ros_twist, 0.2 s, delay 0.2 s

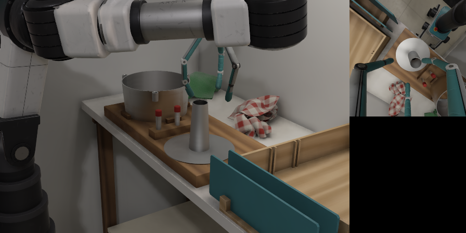R 451 -204 952, 0 0 -100, 0 100 0, 93, tips 0 -53 200, 46 26 200, -46 26 200. Camera -334 -1008 1333, 59 72 -37, 77 -64 0

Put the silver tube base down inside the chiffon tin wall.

twist: {linear: {x: -0.006, y: 0.008, z: 0.000}, angular: {x: 0.00, y: 0.00, z: 0.00}}
gripper: {position: 0.093}
thumb: {thumb_x: 0.000, thumb_y: 0.000, thumb_z: 0.000}
index: {index_x: 0.000, index_y: 0.000, index_z: 0.000}
middle: {middle_x: 0.000, middle_y: 0.000, middle_z: 0.000}
